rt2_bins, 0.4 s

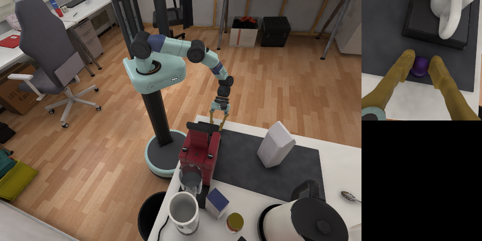R 344 197 34, 46 -48 -75, -72 -70 0, 23. Camera 768 -126 726, -61 21 -77, 42 90 -9

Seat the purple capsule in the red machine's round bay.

0 122 136 186 130 131 139 255
